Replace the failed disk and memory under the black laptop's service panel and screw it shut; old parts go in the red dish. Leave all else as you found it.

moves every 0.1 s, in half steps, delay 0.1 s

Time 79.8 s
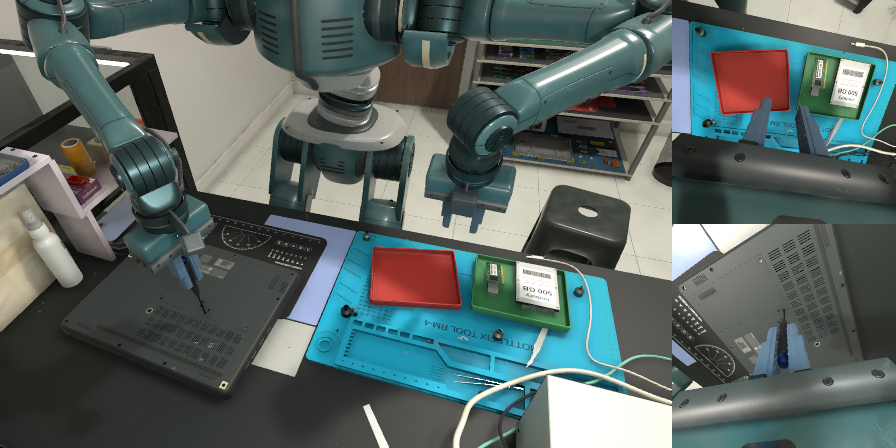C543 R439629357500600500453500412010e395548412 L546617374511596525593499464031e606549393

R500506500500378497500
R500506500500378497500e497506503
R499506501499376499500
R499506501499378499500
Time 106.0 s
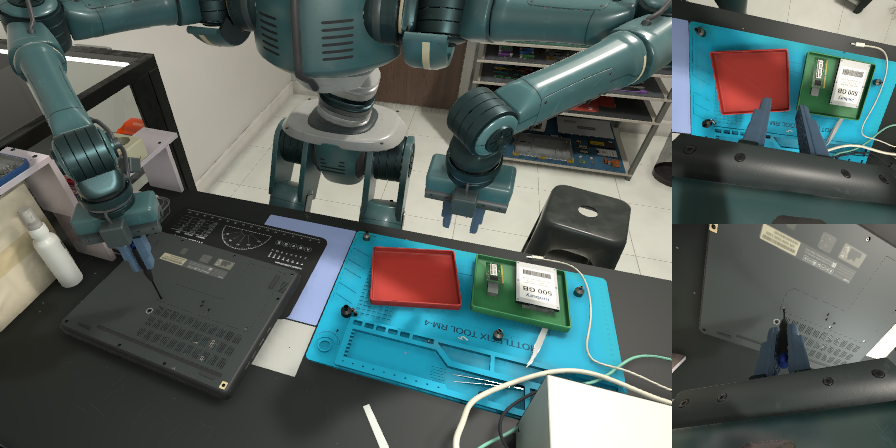C543 R417629366500600500596500529010e378553427 L546617374511596525593499464031e606550393

hold
R499506499
R497500500
R499492501500508500500
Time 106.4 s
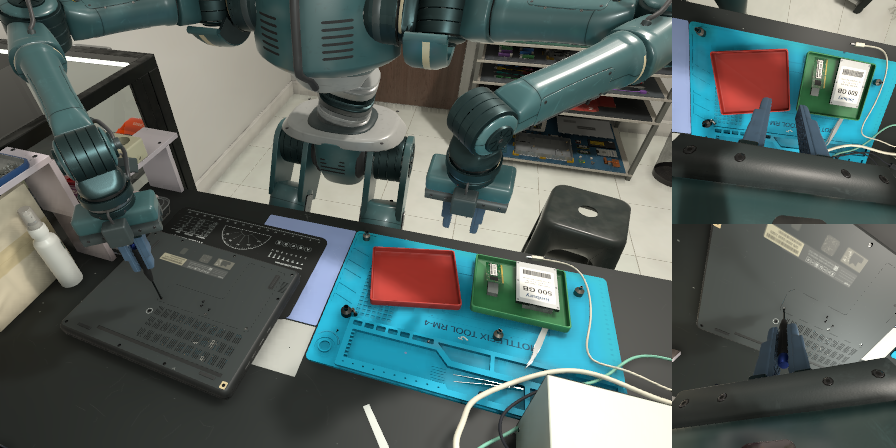C543 R417629366500600501595500530010e378553426 L546617374511596525593499464031e606550393

R500492500500548500500e501488499
R501494499500594500500e503486497
R500498500501616501500
R500500500501618501500
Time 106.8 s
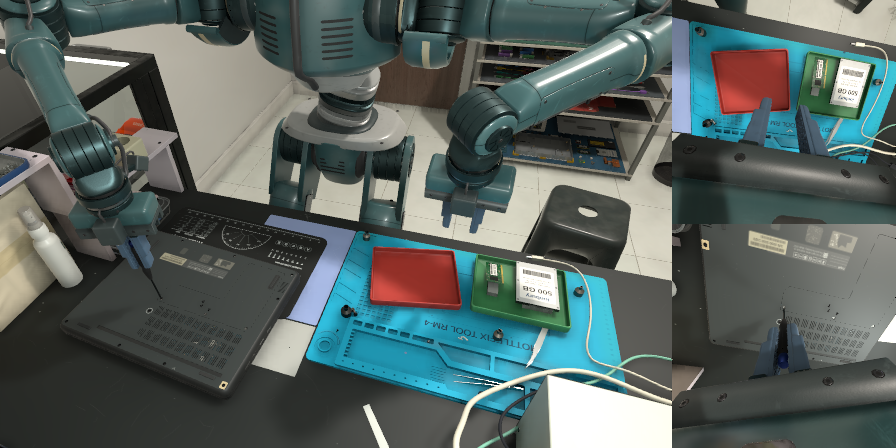C543 R417628366501600500599500485010e378551426 L546617374511596526593499464031e606549393

R500500500501620501500
R500500500501622501500
R500500500501622501500e504490496
R500500500501620501500
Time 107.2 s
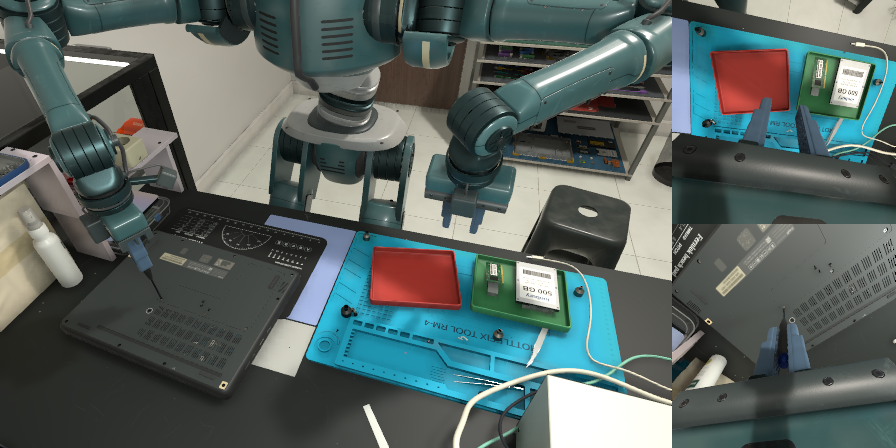C543 R417628366500600501551500414010e378550426 L546617374511596526593499464031e606549393

R500500500500622503500
R500500500500620503500
R500500500501620501500e504492496
R500500500500620500500
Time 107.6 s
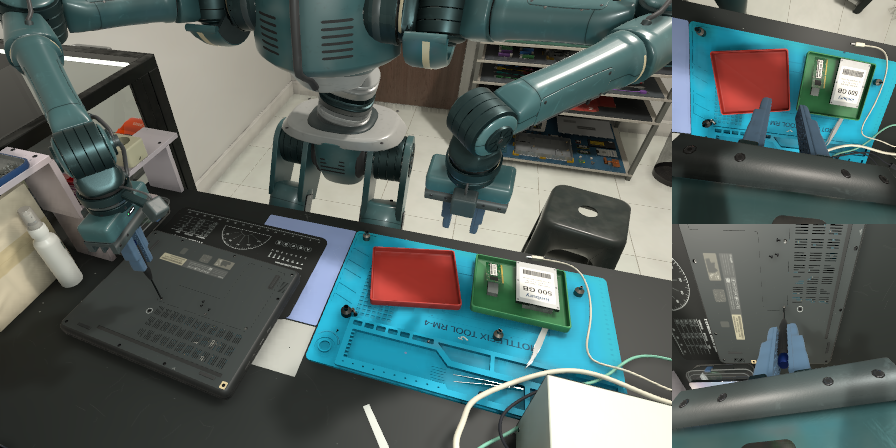C543 R416628366500600501476500403010e379549426 L546617374511596526593499464031e606549393

R500500500501622501500
R500500500501620501500
R501500499501622501500e506484497
R500500500500620503500
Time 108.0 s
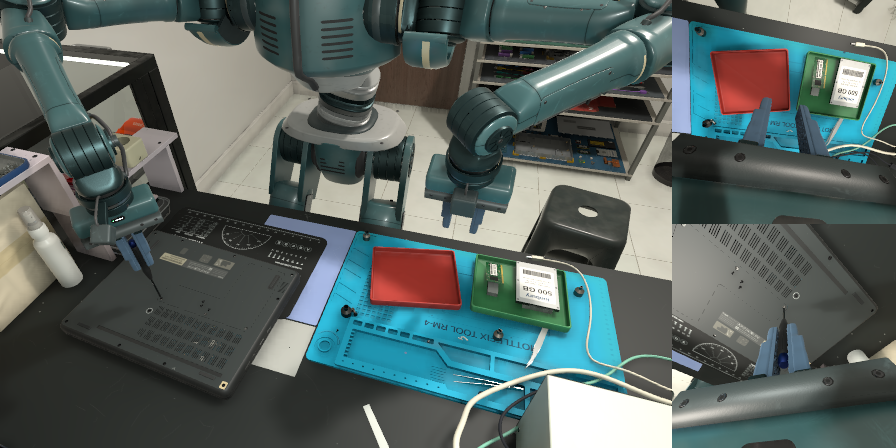C543 R416628366500600501410501457010e379547426 L546617374511596526593499464031e606549393

R500500500501620501500
R500500500501622501500
R499500499501620501500
R500500500501620501500
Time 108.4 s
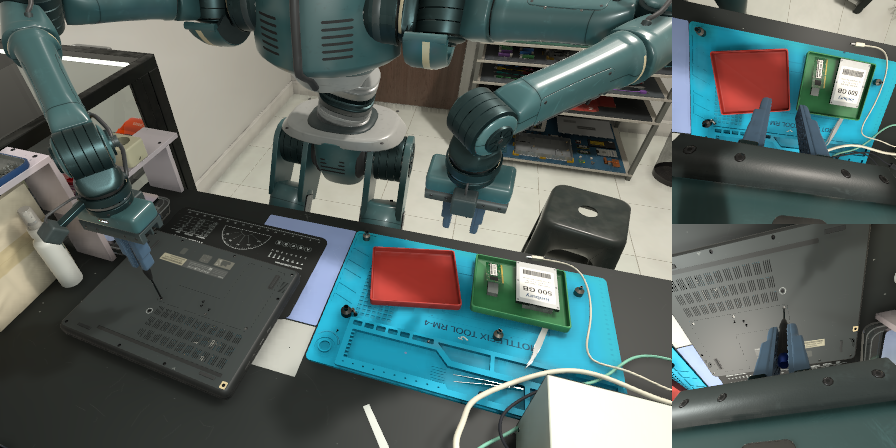C543 R416628366500600501415500552010e381544425 L546617374511596526593499464031e606550393

R500500500501622501500e507484496
R500500500501620501500
R500498500501620501500
R500500500501622501500
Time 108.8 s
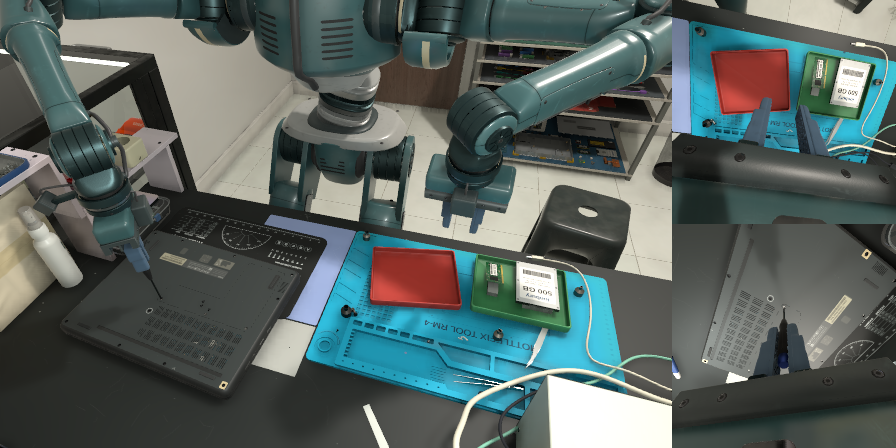C543 R417628366500600501486499599010e382541424 L546617374511596526593499464031e606549393

R501500501501620501500
R501500501501612501500e512482495
R500500500501572501500
hold
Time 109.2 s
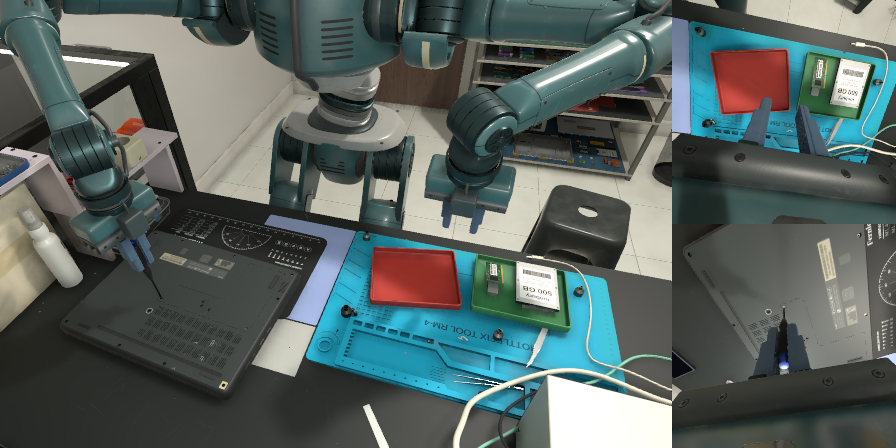C543 R417628366500600501558499581010e383539424 L546617374511596526593499464031e606550393

R499500499500504500500
hold
R500500500
R501508501
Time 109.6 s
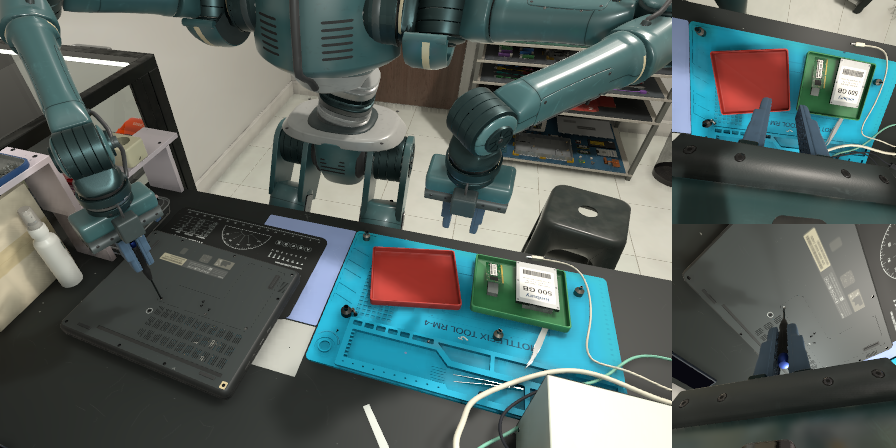C543 R417628365500600501568499574010e384538423 L546617374511596526593499464031e606550393

R499514501500492500500
R500512500499450499500
R500508500499406499500
R500508500499384499500
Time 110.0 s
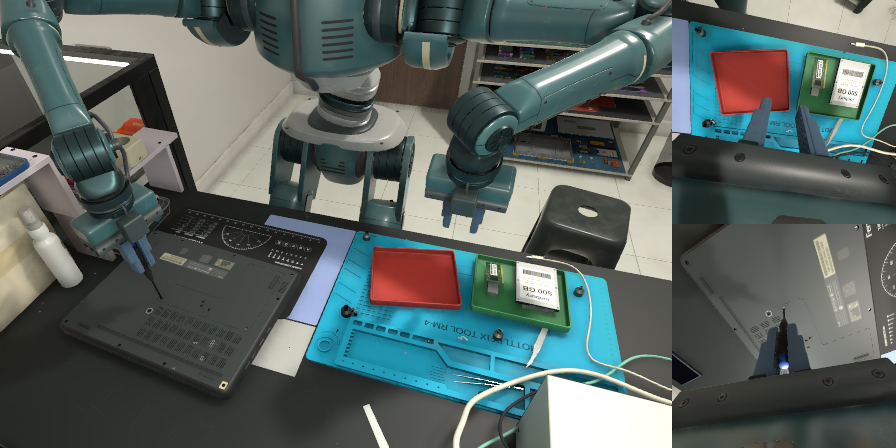C543 R417629366500600501538499592010e383541423 L546617374511596525593499464031e606550393

R500508500499380499500
R500508500499376499500
R500508500497376497500e494512503
R497508500497376497500
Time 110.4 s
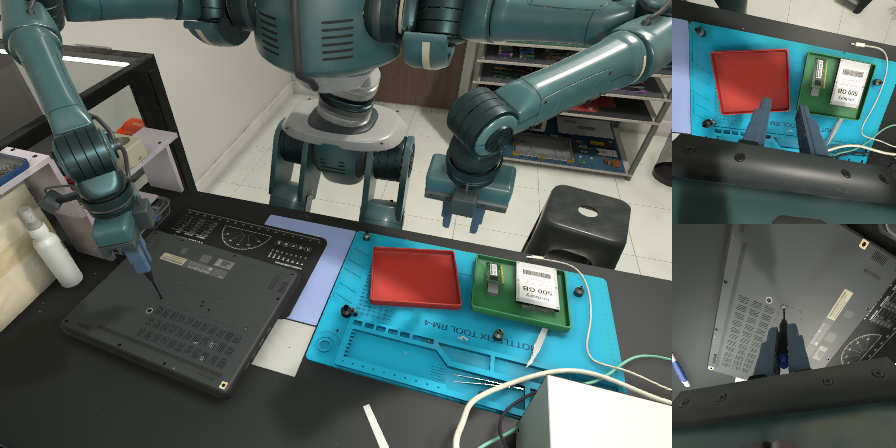C543 R417629366500600501463499593010e382543424 L546617374511596525593499464031e606550393

R500508500499378499500
R500508500499378499500
R500508500499378499500
R500508500497378497500e496512501
